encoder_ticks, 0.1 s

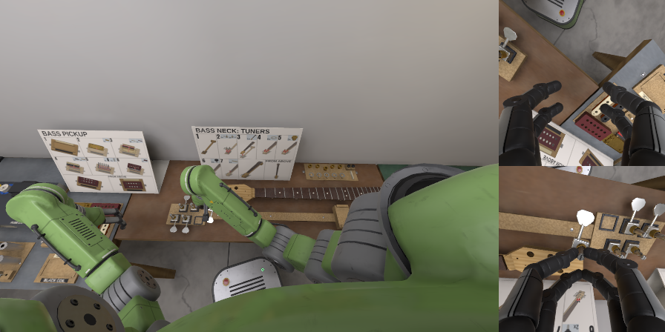R joints -41 0 21 102 113 151 74, 399 58 113, 16 4 -99, 13 99 6, 4, tips 18 -11 145, 18 10 145, -18 5 146, -18 -5 146. L joints 35 -25 72 66 119 149 17, 386 413 133, 0 0 -100, -39 92 0, 57, tips 18 37 146, 18 -37 146, -18 -36 146, -18 37 146. Torso joints 834. Base. Head -16 57. Camera 100 -18 788, 52 -15 -84, -28 -96 0
1577,2045,2287,3204,3330,3765,2893,4,18,-11,145,18,10,145,-18,5,146,-18,-5,146,2448,1766,2865,2798,3406,3738,2242,57,18,37,146,18,-37,146,-18,-36,146,-18,37,146,834,0,0,2048,1866,2697

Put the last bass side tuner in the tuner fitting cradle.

1515,2111,2235,3169,3400,3689,2940,0,18,6,136,18,-15,131,-18,-23,129,-18,22,129,2448,1765,2865,2798,3407,3739,2241,58,18,37,146,18,-37,146,-18,-37,146,-18,37,146,834,0,0,2048,1866,2697
